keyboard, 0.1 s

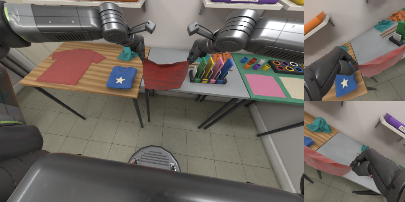R 175 307 411, -19 98 10, 14 -8 99, 0, tips 10 45 123, 22 49 125, 7 45 62, -10 43 56, -22 41 51. L -46 307 442, 18 98 5, -14 7 -99, 0, tips 15 -40 125, 17 -53 126, 7 -45 62, -10 -43 56, -22 -42 51. Base. Head 8 54. Camera 555, -1 85 53, 100 1 0

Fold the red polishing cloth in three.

R> f13 w1 k1 L> f13
